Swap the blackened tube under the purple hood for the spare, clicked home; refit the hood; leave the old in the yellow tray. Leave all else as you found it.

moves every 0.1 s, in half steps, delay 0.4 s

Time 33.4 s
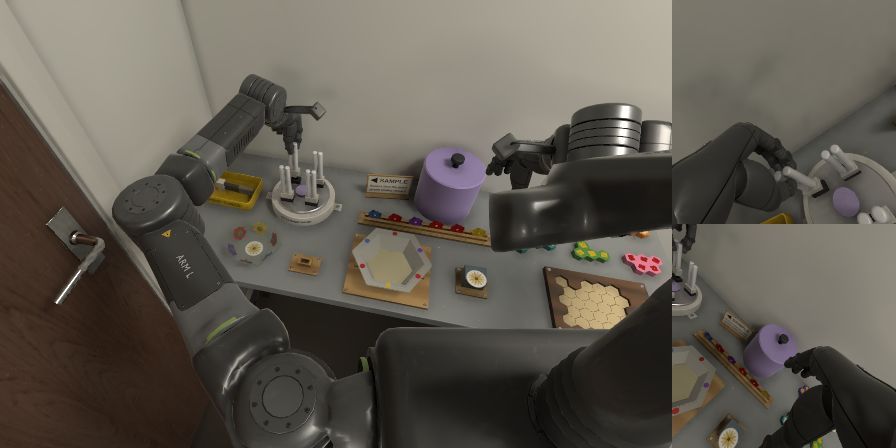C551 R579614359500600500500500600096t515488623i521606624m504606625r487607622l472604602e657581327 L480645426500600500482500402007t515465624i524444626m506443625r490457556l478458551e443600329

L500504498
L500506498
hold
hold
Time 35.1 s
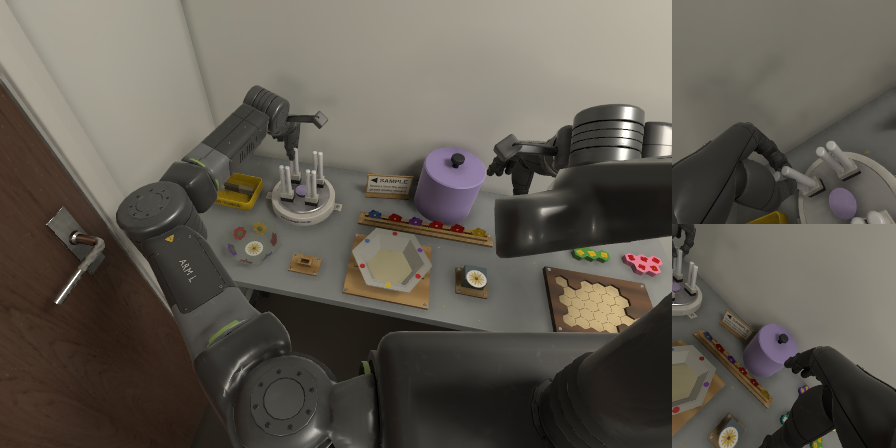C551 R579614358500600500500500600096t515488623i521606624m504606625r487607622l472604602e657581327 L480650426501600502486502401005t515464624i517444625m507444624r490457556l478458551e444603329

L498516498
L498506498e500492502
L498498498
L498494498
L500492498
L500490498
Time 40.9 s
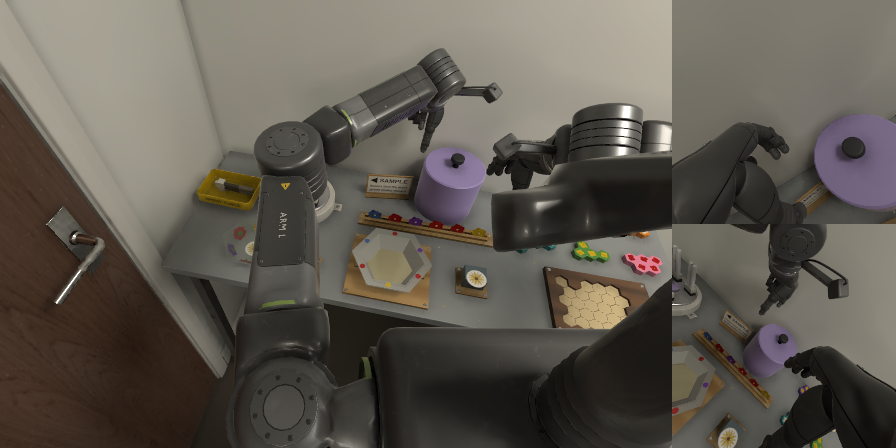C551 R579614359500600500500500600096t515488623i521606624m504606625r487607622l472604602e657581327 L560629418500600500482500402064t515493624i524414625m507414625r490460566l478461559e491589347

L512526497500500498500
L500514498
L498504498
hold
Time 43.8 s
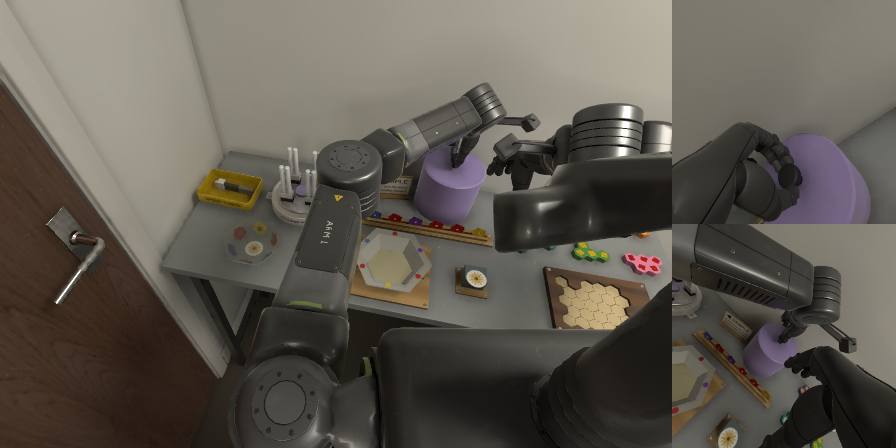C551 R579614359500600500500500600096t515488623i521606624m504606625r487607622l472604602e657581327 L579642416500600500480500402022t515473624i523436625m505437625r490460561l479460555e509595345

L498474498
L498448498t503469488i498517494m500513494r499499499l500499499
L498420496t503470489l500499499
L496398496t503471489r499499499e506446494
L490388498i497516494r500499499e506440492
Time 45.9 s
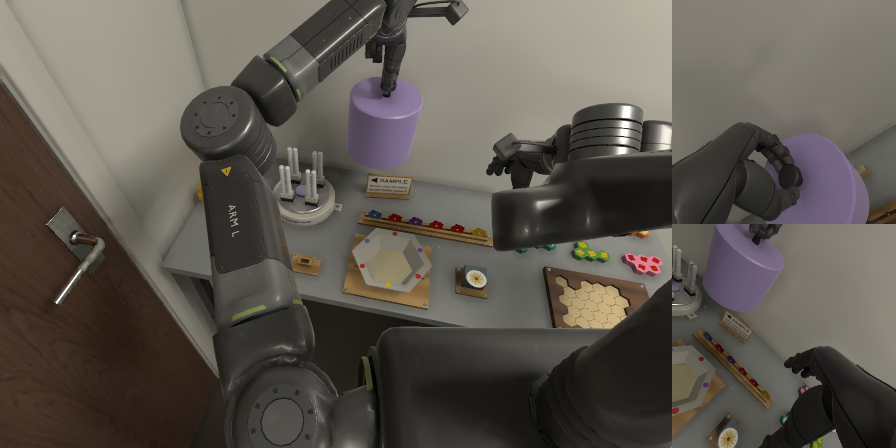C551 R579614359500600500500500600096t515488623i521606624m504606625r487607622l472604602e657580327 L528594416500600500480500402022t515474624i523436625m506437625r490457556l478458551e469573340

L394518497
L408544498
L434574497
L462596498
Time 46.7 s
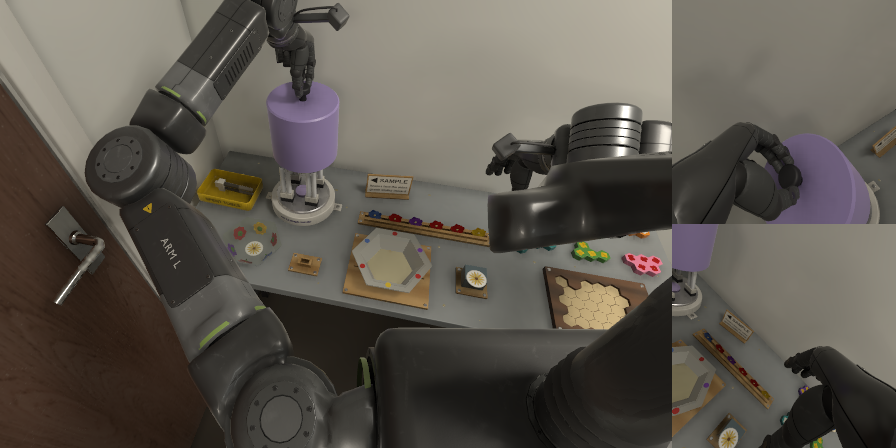C551 R579614359500600500500500600096t515488623i521606624m504606625r487607622l472604602e657581327 L487600415500600500480500402022t514474624i523436625m505437625r490457556l478458551e444581329

L502526496
hold
hold
hold
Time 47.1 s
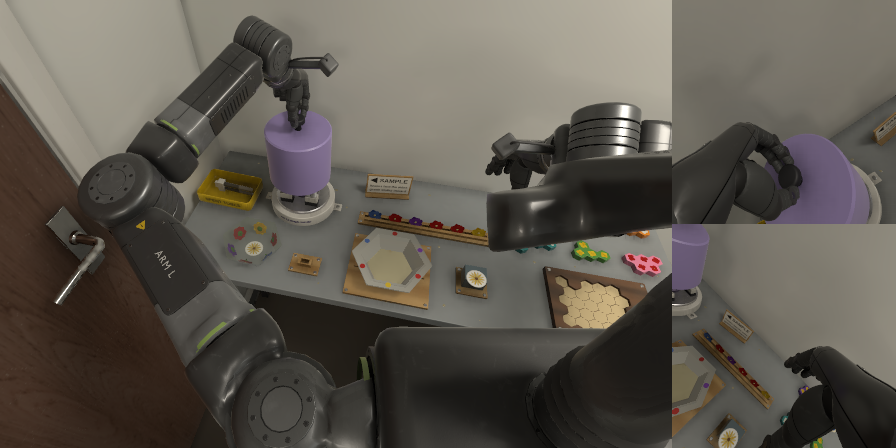C551 R579614359500600500500500600096t515488623i521606624m504606625r487607622l472604602e657581327 L485617415500600500480500402022t514474624i523436625m505437625r490457556l478458551e440588327

hold
L500496498
L502496498
hold
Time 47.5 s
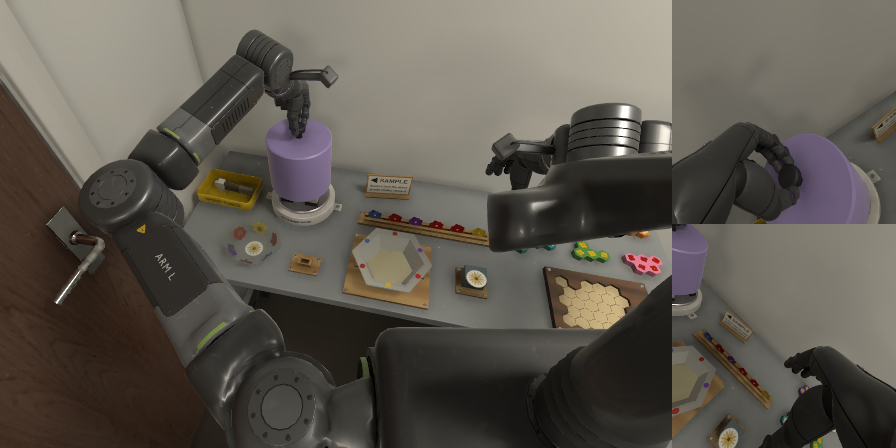C551 R579614359500600500500500600096t515488623i521606624m504606625r487607622l472604602e657581327 L485621415500600500480500402022t514474624i523436625m505437625r490457556l478458551e439590326

hold
L502506498
L504518498
L504530498
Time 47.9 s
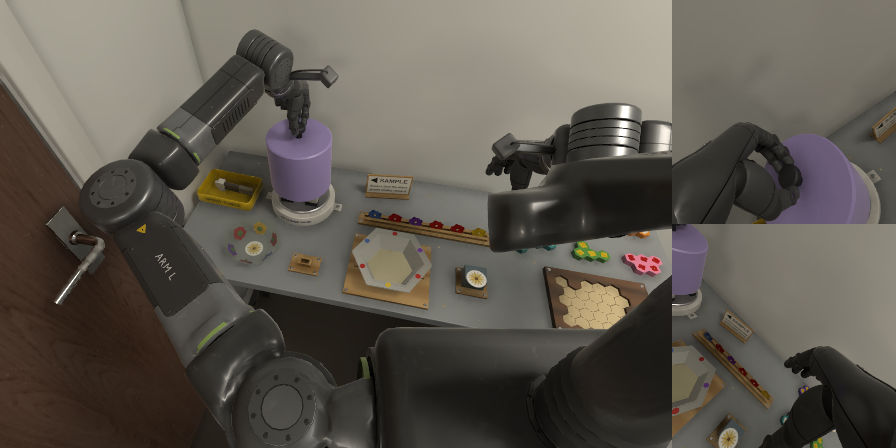C551 R579614359500600500500500600096t515488623i521606624m504606625r487607622l472604602e657581327 L485621415500600500480500402022t514474624i523436625m505437625r490457556l478458551e439590326

L504530500
L502532498
L502532498
L502528498
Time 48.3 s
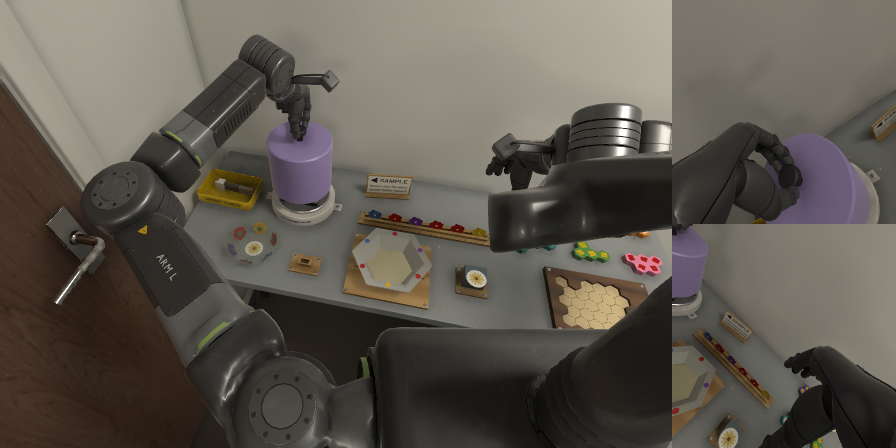C551 R579614359500600500500500600096t515488623i521606624m504606625r487607622l472604602e657581327 L486624415500600500480500402022t514474624i523436625m505437625r490457556l478458551e439591326

L502524498
L500514498
L500510498
hold
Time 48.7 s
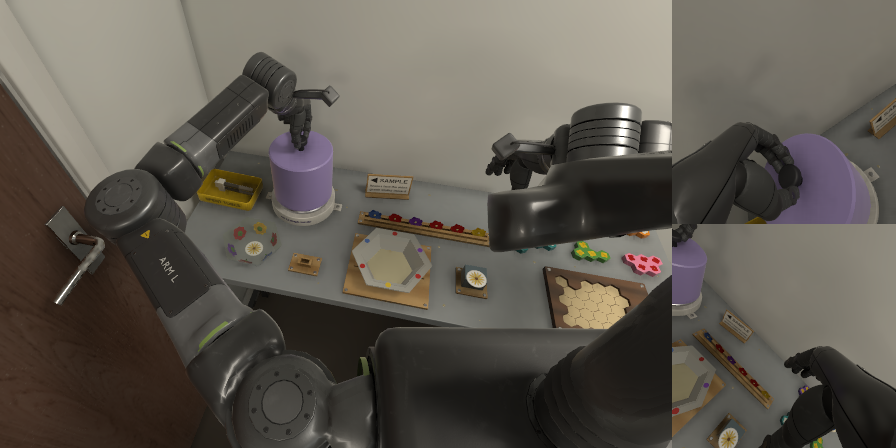C551 R579614359500600500500500600096t515488623i521606624m504606625r487607622l472604602e657581327 L486631416500600500480500402022t514474624i523436625m505437625r490457556l478458551e439594326

hold
hold
Lt502478493i499512496m500509496
L500498498t500492498i500504499m500503499
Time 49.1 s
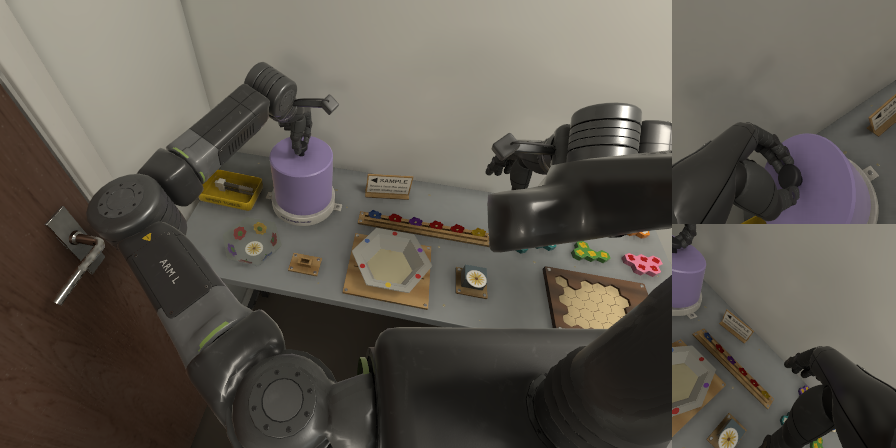C551 R579614359500600500500500600096t515488623i521606624m504606625r487607622l472604602e657581327 L486635416500600500480500402022t514474624i523436625m505437625r490457556l478458551e439596326

L500488496t500501500i500499500m500499500
L500474492t500501500i499499500m500499500
L499448482t500501500i499498500m500498500
L494432466t500502500i500498500m500498500e481470481
L487428437t500506500i500494500m500493500r500502504l501502502e464468462
L482438415t501510500i500489500m500488500r500501503l500501503
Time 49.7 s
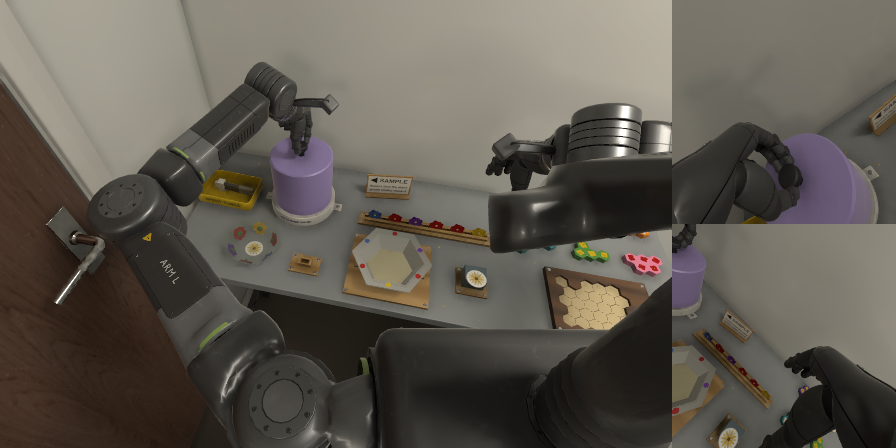C551 R579614359500600500500500600096t515488623i521606624m504606625r487607622l472604602e657581327 L486634416500600500480500402024t514475624i524435626m505436625r490457556l478458551e439596326

L480452411t501513500i500485500m501484500r500502507l500502506
L484466421t501515500i500483500m501483500r500500504l500501504
L487476437t500511500r500500504
L492482454m500494500r500500502l501500502
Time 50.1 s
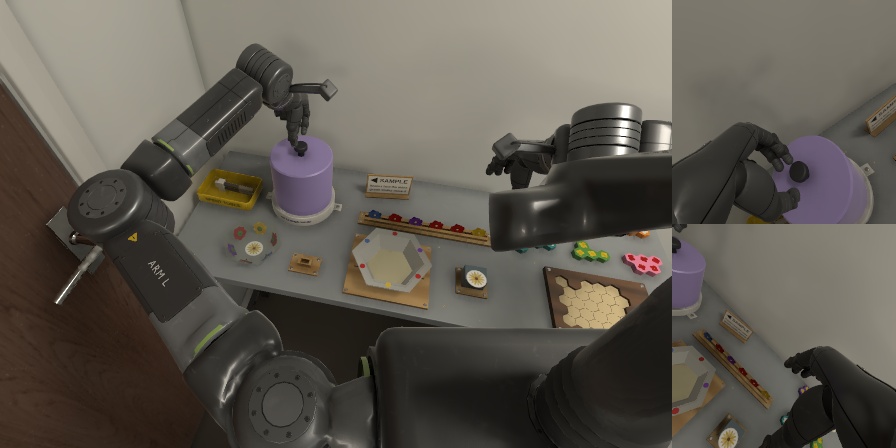C551 R579614359500600500500500600096t515488623i521606624m504606625r487607622l472604602e657580327 L484623409500600500480500402030t514477624i523432626m505432625r490457557l478459552e435591322

L497490474r500500502
L500494490m500499500
Lr500501501l500500501
Lr500501501
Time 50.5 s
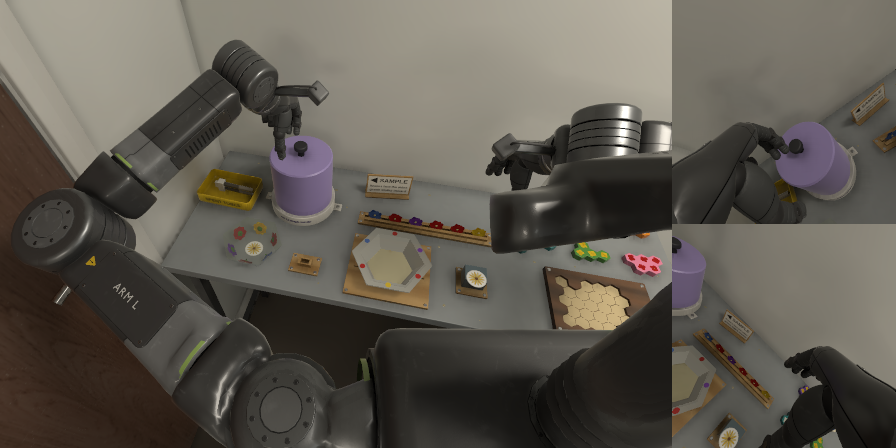C551 R579614359500600500500500600096t515488623i521606624m504606625r487607622l472604602e657580327 L481616394500600501480501402066t515494624i523413626m506413625r490459563l478461557e427589312

Ll500500501
hold
Lr500500501
hold
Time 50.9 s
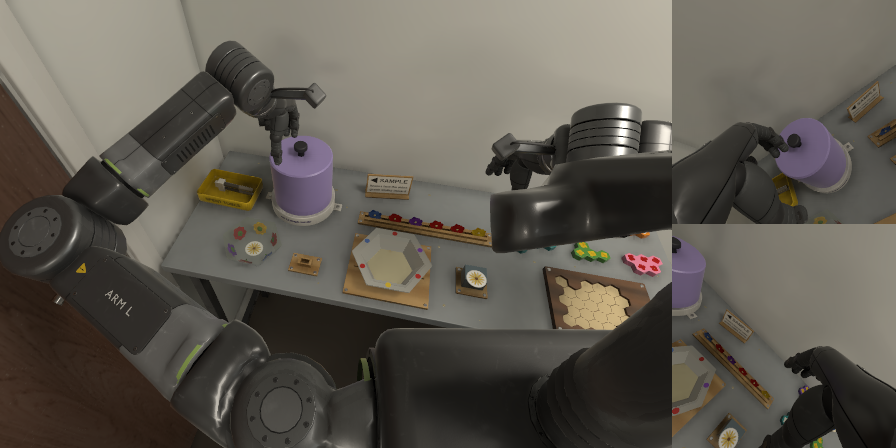C551 R579614359500600500500500600096t515488623i521606624m504606625r487607622l472604602e657580327 L480615391500600500480500402070t515496624i523411626m506411625r490459565l479461559e425589310

hold
hold
hold
hold
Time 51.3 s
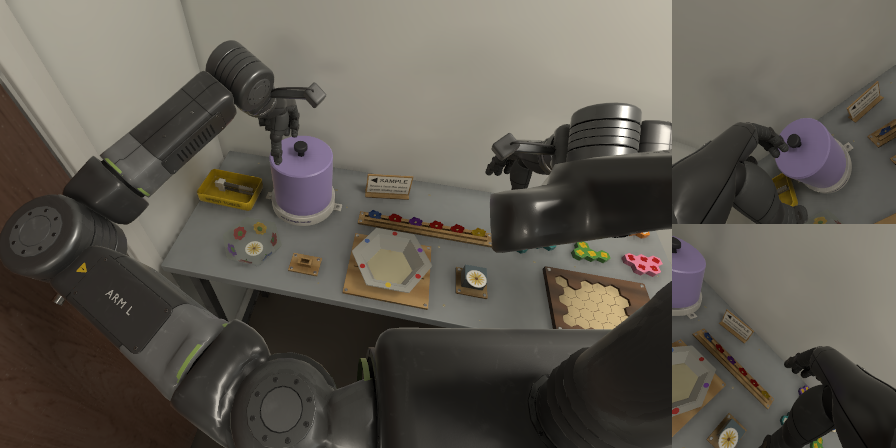C551 R579614359500600500500500600096t515488623i521606624m504606625r487607622l472604602e657580327 L480615391500600500480500402070t515496624i523411626m506411625r490460566l478461559e425589310

hold
hold
hold
hold
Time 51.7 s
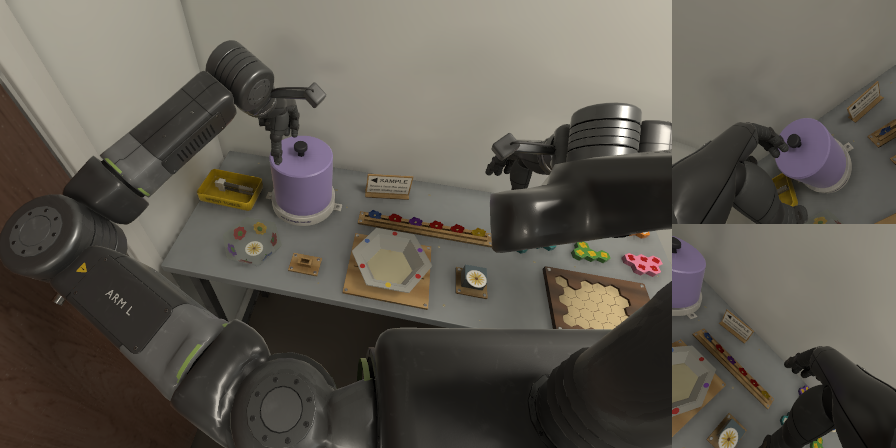C551 R579614359500600500500500600096t515488623i521606624m504606625r487607622l472604602e657580327 L480615391500600500480500402070t515496624i523411626m506411625r490460566l478461560e425589310

done
